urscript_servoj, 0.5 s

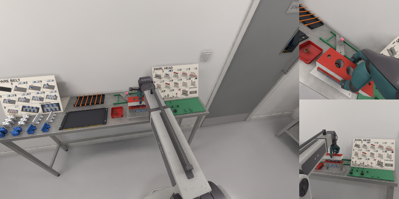R joints -5 96 108 1 -67 9, 716 83 149, -14 10 -99, 99 -4 -14, 51, tips 15 14 122, 24 79 123, 6 79 123, -8 29 64, -16 31 56. Torso joints 680. Base. Head -12 43. Camera 36 154 786, 72 -15 -68, -21 -98 0
servoj([-0.0876, 1.6741, 0.108, 0.0187, -1.1638, 0.1608])
rq_move(116)
set_thumb([0.015, 0.014, 0.122])
set_index([0.024, 0.079, 0.123])
set_middle([0.006, 0.079, 0.123])
set_ring([-0.008, 0.029, 0.064])
set_little([-0.016, 0.031, 0.056])
set_torso([0.680])
set_base([0.000, 0.000, 0.0000])
set_head([-0.2098, 0.7498])

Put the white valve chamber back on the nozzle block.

servoj([-0.0884, 1.6281, 0.105, 0.0133, -1.1156, 0.1695])
rq_move(156)
set_thumb([0.017, 0.047, 0.113])
set_index([0.022, 0.061, 0.121])
set_middle([0.006, 0.060, 0.118])
set_ring([-0.008, 0.029, 0.062])
set_little([-0.016, 0.031, 0.057])
